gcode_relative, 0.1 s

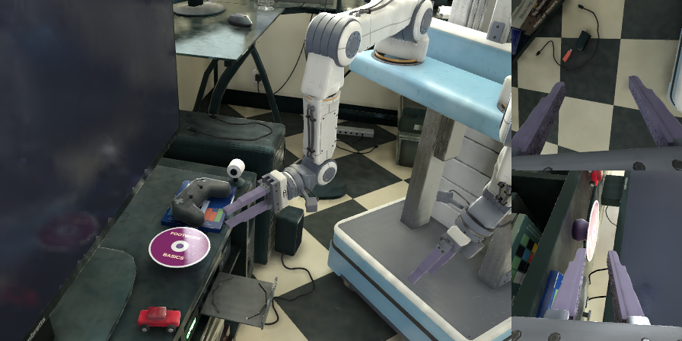R 829 -53 575, 98 9 -16, 16 1 99, 26. L 489 189 464, 35 -26 -90, -93 -18 -30, 80. Camera 1195 638 1167, -44 -73 -52, -86 51 3

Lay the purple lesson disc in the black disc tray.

T1 G91 G1 X8.4 Y0.6 Z-7.1 A0.4 B-2.4 C0.0 S26.2
